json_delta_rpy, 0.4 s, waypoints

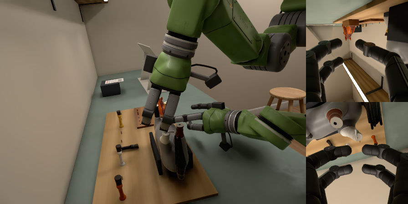R 641 -70 170, 32 -17 -93, 48 88 0, 14, tips 18 -15 130, 18 15 131, -18 16 130, -18 -15 130. L 489 -213 80, 32 -92 -21, 95 32 6, 21, tips 18 4 145, 18 -33 147, -18 -33 146, -18 109 122. Base. Camera 733 260 359, -24 -89 -38, -94 31 -12

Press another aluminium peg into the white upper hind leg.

{"right": {"position": {"x": -8.8, "y": 4.8, "z": 16.1}, "rotation": {"roll": 2.8, "pitch": 5.3, "yaw": 0.1}, "thumb": {"thumb_x": 0.0, "thumb_y": -0.5, "thumb_z": -0.1}, "index": {"index_x": 0.0, "index_y": 0.1, "index_z": -0.1}, "middle": {"middle_x": 0.0, "middle_y": -0.7, "middle_z": -0.5}, "ring": {"ring_x": 0.0, "ring_y": 0.4, "ring_z": -0.1}}, "left": {"position": {"x": -2.3, "y": 0.9, "z": -14.2}, "rotation": {"roll": -1.1, "pitch": 4.8, "yaw": -0.1}, "thumb": {"thumb_x": 0.0, "thumb_y": 0.5, "thumb_z": 0.2}, "index": {"index_x": 0.0, "index_y": -0.1, "index_z": -0.1}, "middle": {"middle_x": 0.0, "middle_y": -0.3, "middle_z": 0.2}, "ring": {"ring_x": 0.0, "ring_y": -1.8, "ring_z": 1.7}}, "base": {"forward": 0.1, "left": -0.1, "turn_left": 0.0}}
